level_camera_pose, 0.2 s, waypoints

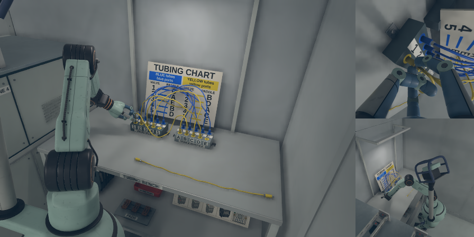R -212 640 1112, 72 64 27, 67 -74 -5, 17, tips 0 28 101, 10 2 144, -11 0 143. Base. Camera 712, 2 49 87, 100 -4 0
R447660528572564527567426495017t500500500i500500500m500500500 B500500500

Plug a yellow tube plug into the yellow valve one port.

R447659528572564527567426495001t500500501i485497492m514501493
